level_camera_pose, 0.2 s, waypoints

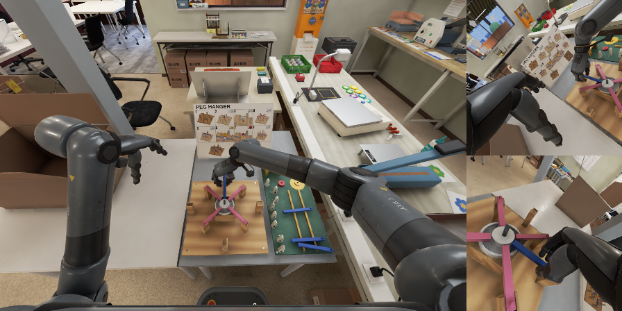R -41 664 424, 1 100 -2, -100 1 -6, 18, tips 17 30 123, 25 64 124, 6 64 124, -13 40 66. L -254 417 330, -1 100 -1, -33 -1 -94, 96, tips 17 13 122, 29 -106 123, 6 -107 125, -18 -107 121. Base. Head 0 49. Camera 759, 0 75 66, 100 0 0
R490666356501600498400501494018t500500500i500500500m500500500r500500500 L437604333499600499467499406096t500500500i500500500m500500500r500500500 B500500500 E500500

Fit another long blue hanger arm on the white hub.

R490664356501600499400501494018m500499500
